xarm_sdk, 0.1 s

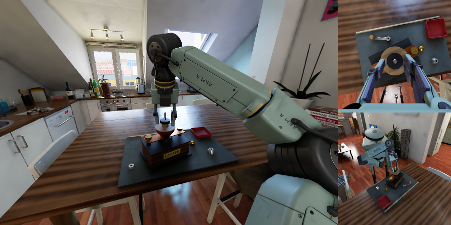R 645 129 182, 36 11 -93, 28 -96 0, 48. Base. Head 13 19. Camera 247 21 352, 92 21 -32, 22 -97 0
arm.set_servo_cartesian([644.6, 129.2, 181.6, -179.9, -22.0, 16.1])
arm.set_gripper_position(342)
base.move(0.0, 0.0, 0.0)
head.move(12.9, 19.0)

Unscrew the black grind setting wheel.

arm.set_servo_cartesian([645.0, 127.3, 181.6, -179.9, -22.0, 25.1])
arm.set_gripper_position(261)
